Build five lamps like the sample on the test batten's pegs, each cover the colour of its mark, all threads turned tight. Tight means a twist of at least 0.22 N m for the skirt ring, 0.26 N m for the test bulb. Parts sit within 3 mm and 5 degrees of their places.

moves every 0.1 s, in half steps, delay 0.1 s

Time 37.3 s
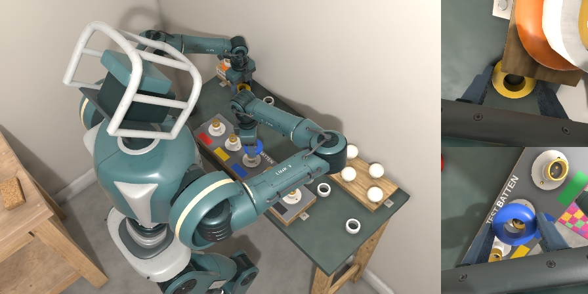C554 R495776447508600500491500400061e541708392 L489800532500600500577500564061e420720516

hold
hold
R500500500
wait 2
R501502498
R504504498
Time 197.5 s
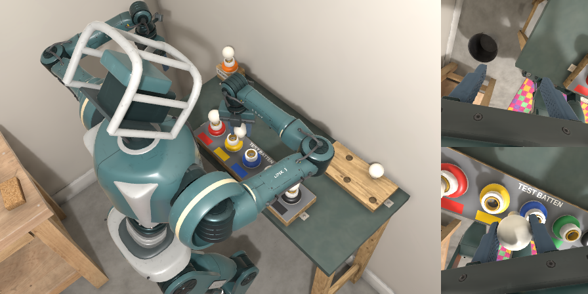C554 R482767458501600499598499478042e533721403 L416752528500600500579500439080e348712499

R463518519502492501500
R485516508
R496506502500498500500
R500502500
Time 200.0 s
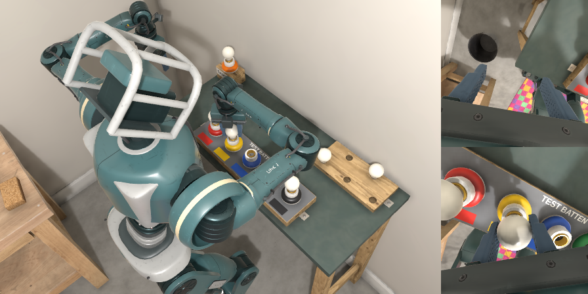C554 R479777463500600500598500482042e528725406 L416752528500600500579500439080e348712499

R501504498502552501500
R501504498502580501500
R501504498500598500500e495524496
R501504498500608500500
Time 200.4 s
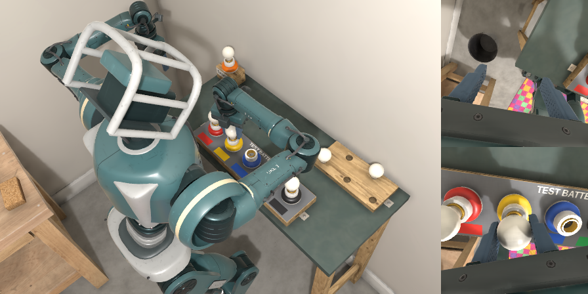C554 R479777463500600500582500443042e528727406 L416752528500600500579500439080e348712499

R501504498501612498500
R501506498501612498500
R501506498501608498500
R501504498501588498500e501500498
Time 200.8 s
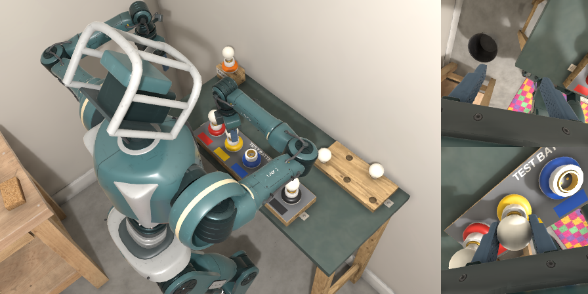C554 R479778463500600499507499400042e526732405 L416752528500600500579500439080e348713499

R501504498501566498500
R501504498501544498500
R501504498500528500500
R501504498500516500500
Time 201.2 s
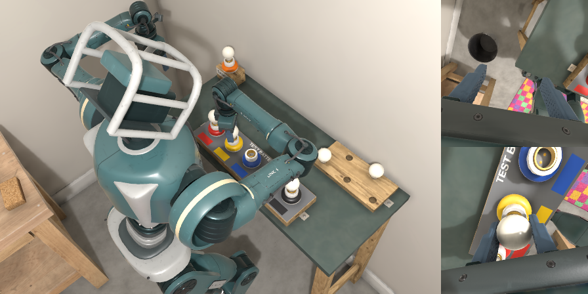C554 R479778463501600500476500403043e527732405 L416752528500600500579500439080e348713499

R503504497
hold
hold
R500500500500500500500
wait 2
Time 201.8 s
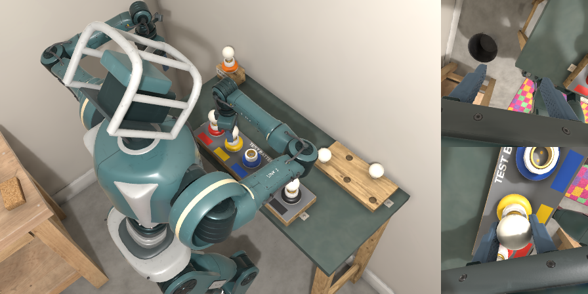C554 R479778463500600500473500404042e527732405 L416752528500600500579500439080e348713499

hold
R500500500500502500512
hold
hold
hold
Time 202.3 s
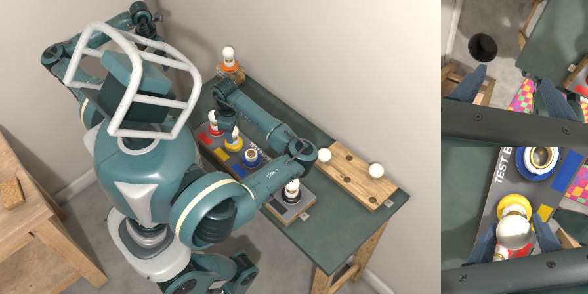C554 R479778463500600500472500404054e527732405 L416752528500600500579500439080e348713499

R500494500
R501476498500502500500
R508458496500498500500e513460503
R519442493500484500500e524436499
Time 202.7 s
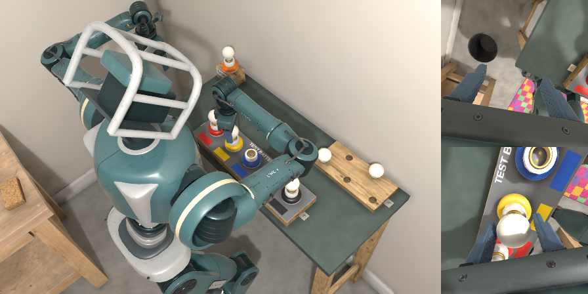C554 R479776463500600500471500404054e527731405 L416752528500600500579500439080e348713499

R540446489500472500507e533442483
R571474481499466502500e543470458
R596502473499464502500e550490437
R605516471500462500500
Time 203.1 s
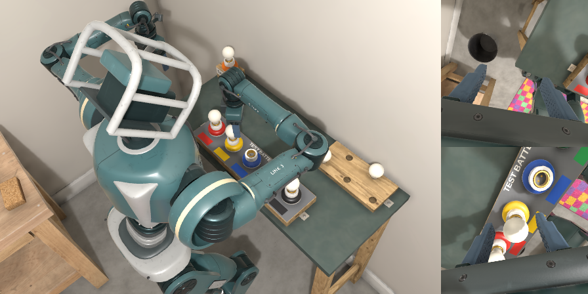C554 R488766460500600500488500401061e534721401 L416752528501600500579500439080e348712499

R604516472500462500500
R602516471498462499500 L500500500
R604516472498462499500
R604514472498464499500
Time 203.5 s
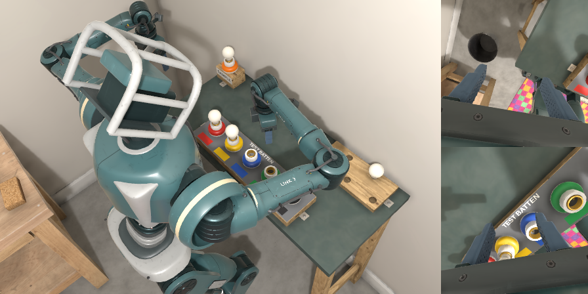C554 R510770454500600500516500401061e543720386 L416752528500600500579500439080e348712499

R604514472500464500500
R604514472500462500500
R601514472500462500500
R597514474500464500500
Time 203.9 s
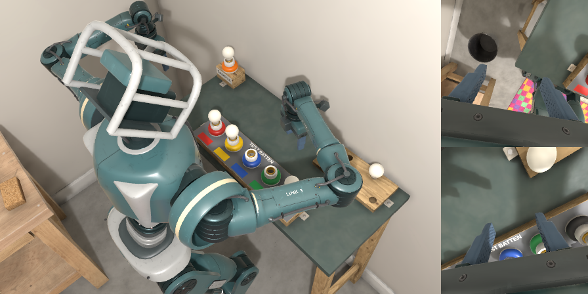C554 R532773448500600500542500409061e548719374 L416752528500600500579500439080e348712499

R584512477498468499500
R567510483498476499500
R544506487500484500500
R521502494500492500500
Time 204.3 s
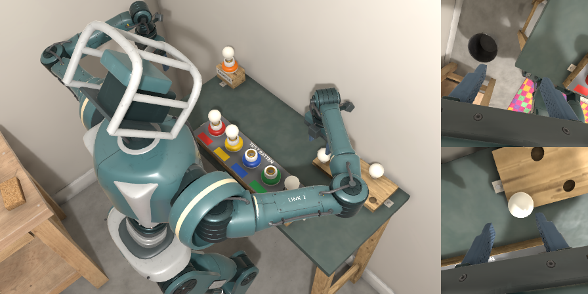C554 R551776443500600500562500422061e549719368 L416752528500600500579500439080e348712499

hold
hold
R500500500
R500502500
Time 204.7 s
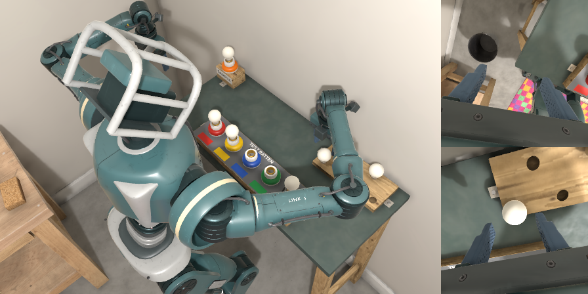C554 R553776443500600500564500423061e549719367 L416752528500600500579500439080e348712499

R500518500
R500540500
R500558500
R500564500
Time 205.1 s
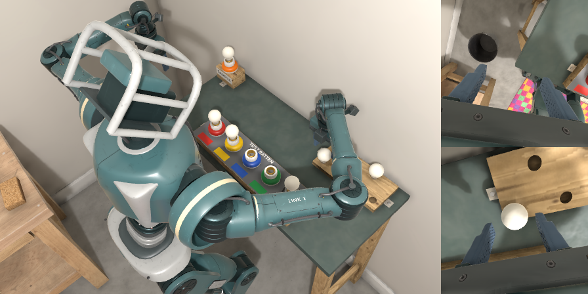C554 R553783443500600500564500423061e549722368 L416752528500600500579500439080e348712499

R500554500
R501538498
R501520498
R500506500
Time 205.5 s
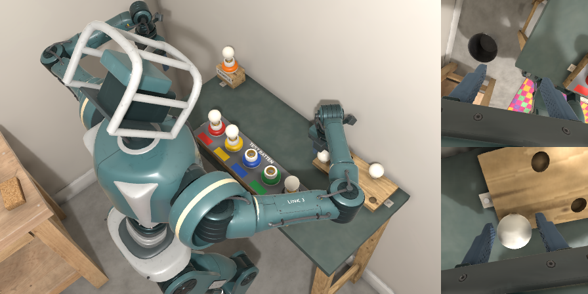C554 R553792443500600500564500423061e548725368 L416752528500600500579500439080e348712499

hold
R500500500500500500475
R500500500
hold
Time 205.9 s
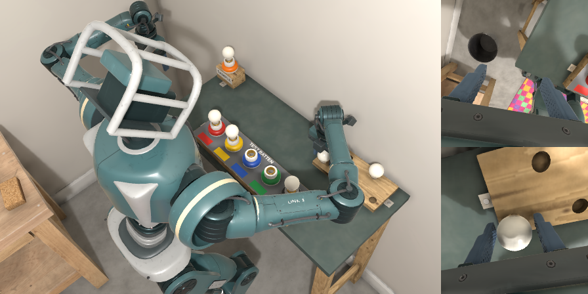C554 R553792443500600500564500423047e548726368 L416752528500600500579500439080e348712499

hold
hold
hold
hold
R500500500500500500490
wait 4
R500484500
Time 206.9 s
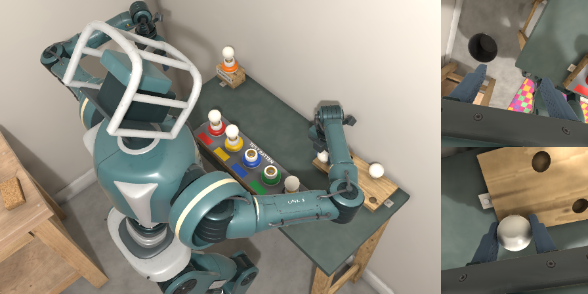C554 R553792443500600500564500423042e548726368 L416752528500600500579500439080e348712499

R497466500500496500500
R487450500500488500500
R469446500500482500500
R439454501500476500500
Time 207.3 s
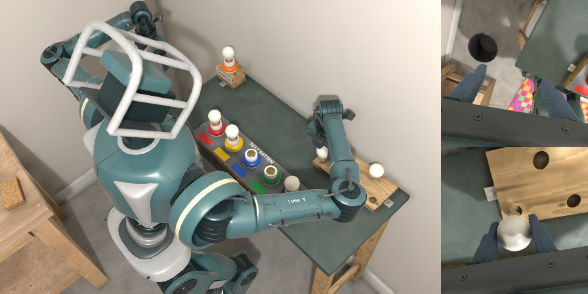C554 R550783443500600500570500428042e549722367 L416752528500600500579500439080e348712499

R412466502500472500500
R398472501499470502500
R395472501499468502500
R397472502500468500500
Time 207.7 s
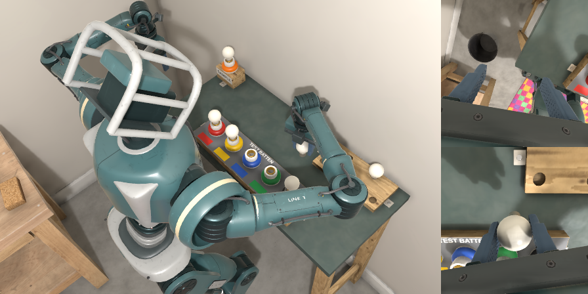C554 R532777443500600500582500442042e549720368 L416752528500600500579500439080e348712499

R397472502500470500500
R397472502499470502500
R397472502499470502500
R402474502499470502500
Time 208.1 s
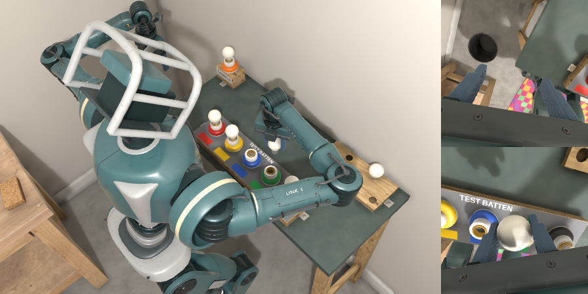C554 R510771443500600500593500463042e547719376 L416752528500600500579500439080e348712499

R411480501500472500500
R435498500500480500500
R460514501500486500500
R482514500499492502500
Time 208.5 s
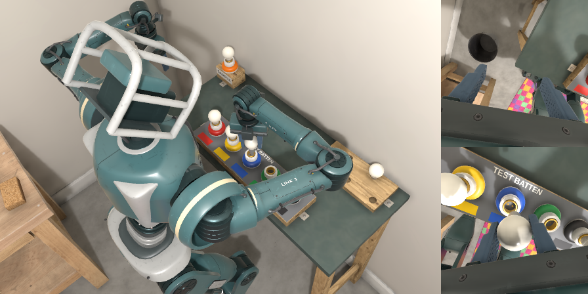C554 R493769443501600500598499480042e543718387 L416752528500600500579500439080e348712499

hold
hold
hold
R502504501
R503508503
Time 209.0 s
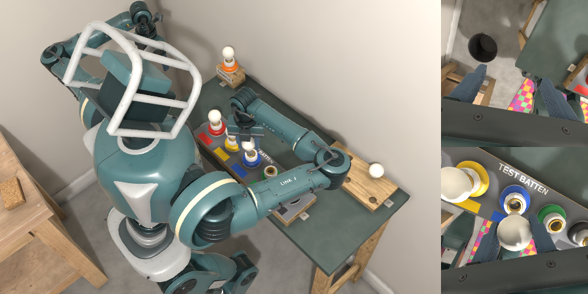C554 R492770443500600500598500482042e543719387 L416752528500600500579500439080e348712499

R505510504
R505510504
R503510505503500500500
R502510504
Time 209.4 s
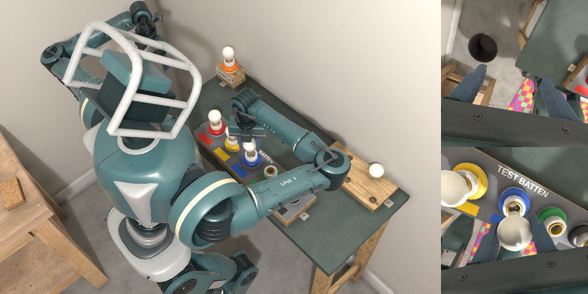C554 R493772444500600500598500482042e543719387 L416752528500600500579500439080e348712499

R502510504
R503510505
R503510505
R502510504
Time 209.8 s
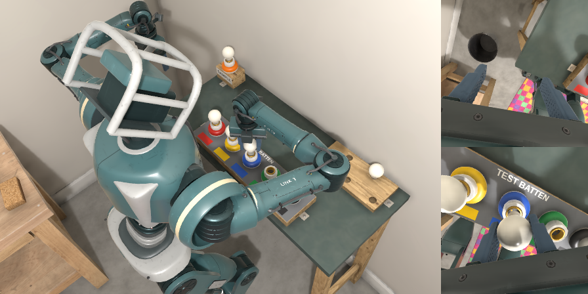C554 R494774445500600501598500482042e543721387 L416752528500600500579500439080e348712499

R500510503
R500510500
R500510500
R500510500
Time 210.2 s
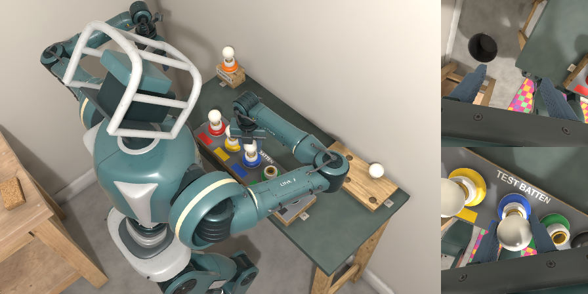C554 R494776445500600501598500482042e542722387 L416752528500600500579500439080e348712499

R500508500
R500506500
R500504500
hold
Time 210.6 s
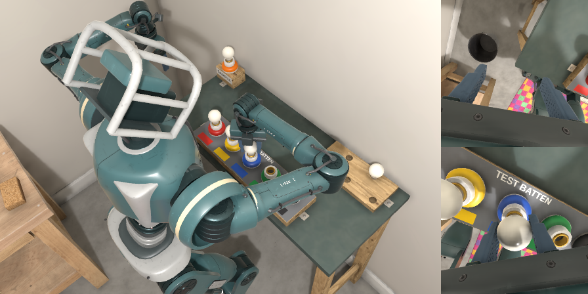C554 R494778445500600501598500482042e542722387 L416752528500600500579500439080e348712499

hold
R501502498500524500500
R501504498500552500500
R501504498500578500500
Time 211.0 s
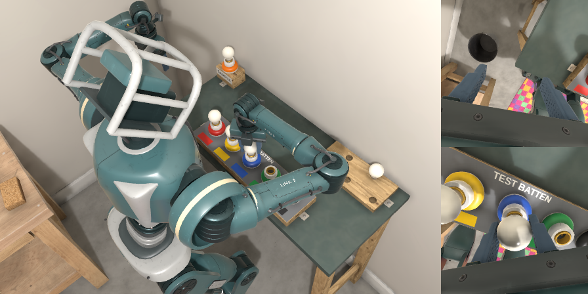C554 R494778445500600501596500471042e542723387 L416752528500600500579500439080e348712499

R501504498500598500500
R501504498500610500500
R503504497501612498500
R503504497501612498500
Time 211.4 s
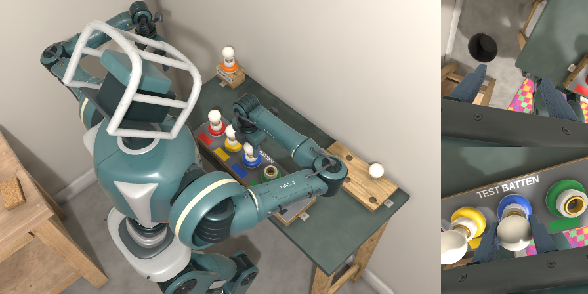C554 R494778445500600500553500415042e542726387 L416752528500600500579500439080e348712499

R503504497500608500500
R503504497500588500500
R503504497500564500500
R503504497498542499500
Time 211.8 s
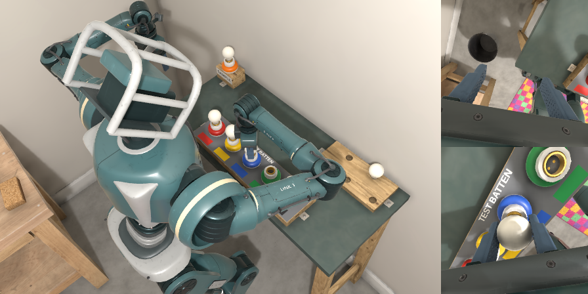C554 R494778445500600500483500401042e541730386 L416752528500600500579500439080e348712499

R501504498498528499500
R500504497500518500500
hold
hold
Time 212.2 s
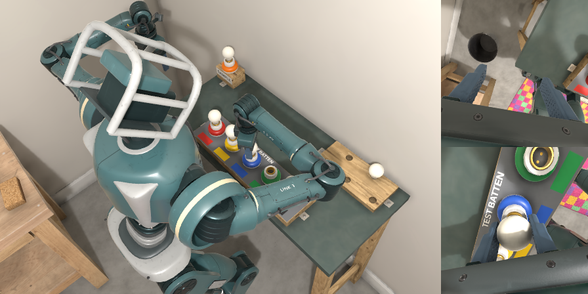C554 R494778445500600500472500404042e541730386 L416752528500600500579500439080e348712499

R500500500500500500500
hold
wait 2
R500500500500500500512
hold
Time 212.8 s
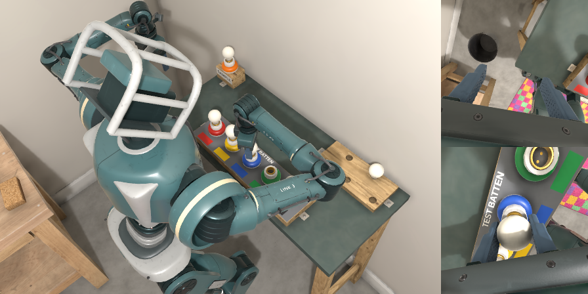C554 R494778445500600500472500404042e541730386 L416752528500600500579500439080e348712499

hold
hold
R500498500500502500500
R501486498500504500500
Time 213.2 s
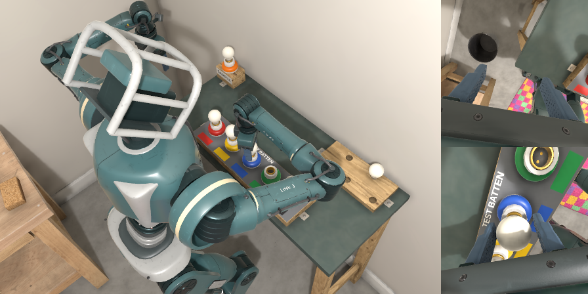C554 R494778445500600500472500404054e541730386 L416752528500600500579500439080e348712499

R501468498498502499500
R511450496498494496500e512454505
R525436495499484494507e518434497
R557454488498476493500e523444475
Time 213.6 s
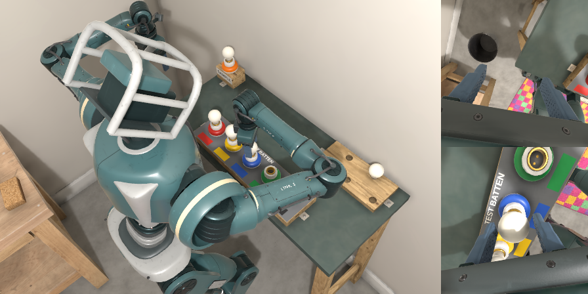C554 R496770445502600500474500403054e543722386 L416752528500600500579500439080e348712499

R586486481496474492500e527472449
R603506476496474492500
R606508476499474492500
R606510476501474490500
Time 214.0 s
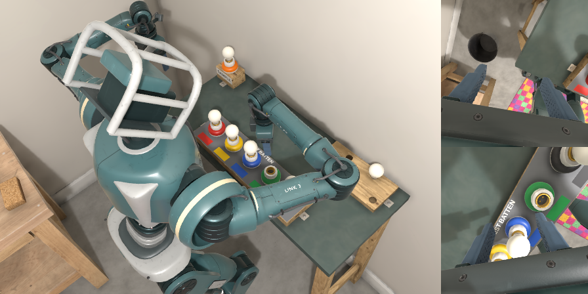C554 R514767441508600499493500400061e548717374 L416752528500600500579500439080e348712499

R606510479501472490500
R606508479501472490500
R606508479501474490500
R604508478501474490500
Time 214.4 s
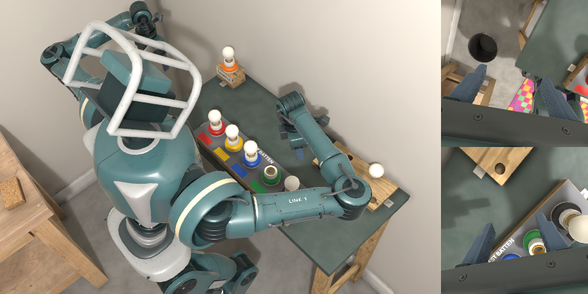C554 R534769437514599502510500401061e550716364 L416752528500600500579500439080e348712499

R604508478501474490500
R604508478502472491500
R605508481502472491500
R605510481502474491500
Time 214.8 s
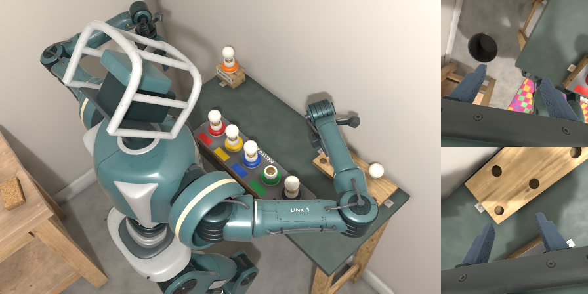C554 R556771432520598506529500404061e551715353 L416752528500600500579500439080e348712499

R603510479503474490500
R600508479505474491500
R593506482504476493500
R575506485504480493500
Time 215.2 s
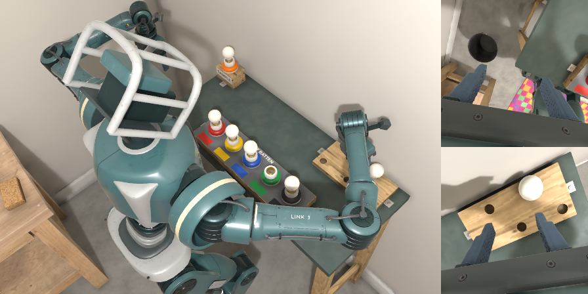C554 R581773428524596514549500413061e551715346 L416752528500600500579500439080e348712499

R556504489502484494500
R531502494
R511500499501498498500
hold
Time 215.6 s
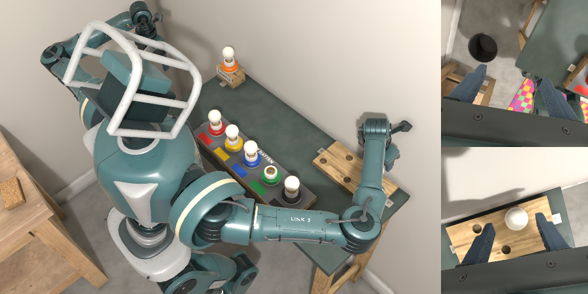C554 R591774426525595517557500418061e551716345 L416752528500600500579500439080e348712499

hold
R499522502
R499544502
R500560500
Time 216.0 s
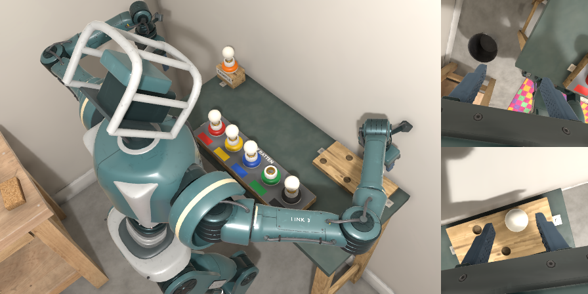C554 R591775426526595518557500418061e550716345 L416752528500600500579500439080e348712499

R502562501
R500552500
R500534500
R500516500
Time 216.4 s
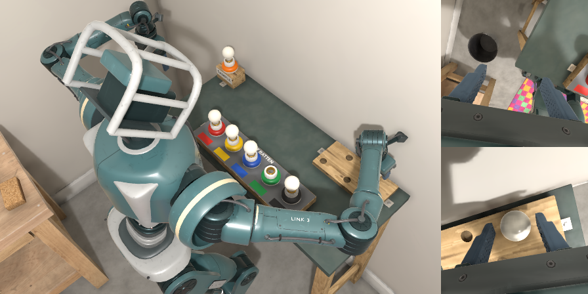C554 R591788426526595518557500418061e550722347 L416752528500600500579500439080e348712499

R500504500
hold
R500498500500500500474
hold
hold
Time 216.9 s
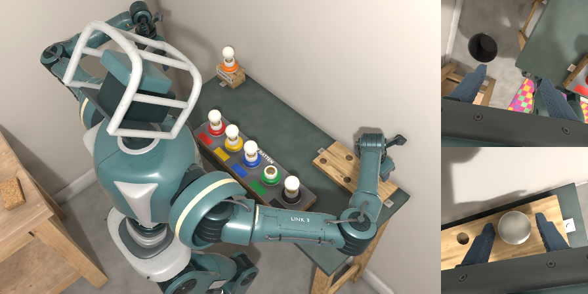C554 R591789426526595518557500418056e550722347 L416752528500600500579500439080e348712499

R500500500
hold
hold
hold
R500500500500500500490
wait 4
R500484500500498500500
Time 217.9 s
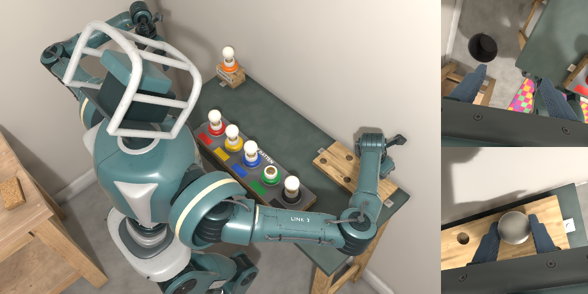C554 R591789426526595518557500418042e550722347 L416752528500600500579500439080e348712499

R497468500500496500500
R489454501500492500500
R472452500499486502500
R439460501499480502500
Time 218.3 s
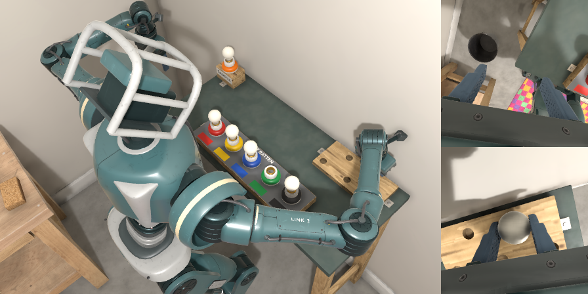C554 R590784426525595518559500419042e550720346 L416752528500600500579500439080e348712499

R411474501500476500500
R398482501500474500500
R395482501499474502500
R394482503499474502500
